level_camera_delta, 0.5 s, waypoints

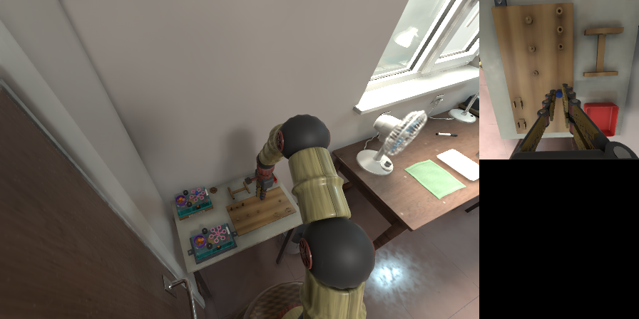R 114 927 587, 0 100 0, -40 0 92, 13. Camera 978, 0 74 67, 100 0 0

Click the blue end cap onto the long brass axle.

R375442371500500500487
